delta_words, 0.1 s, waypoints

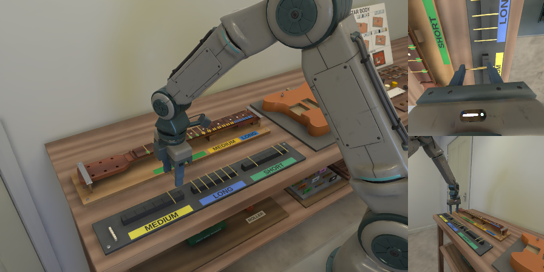R -66 586 627, -2 100 2, 55 2 -83, 50. Base. Camera 650, 2 59 81, 100 -3 0

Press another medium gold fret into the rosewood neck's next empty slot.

R right 40 up 10 away 90 tipaway 0 close 10 B501500500
